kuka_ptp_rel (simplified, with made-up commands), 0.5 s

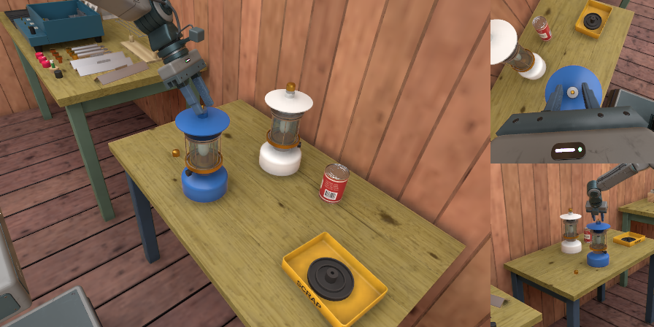R joints -3 30 12 93 -46 59 -78, 637 -1 273, 23 -49 -84, -90 -43 1, 37. Torso joints 404. Base. Camera 257 -586 661, 52 58 -63, 77 -64 5

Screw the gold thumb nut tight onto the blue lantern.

PTP_REL {A1 -2.25, A2 -0.98, A3 0.86, A4 -0.31, A5 0.99, A6 2.77, A7 1.20}
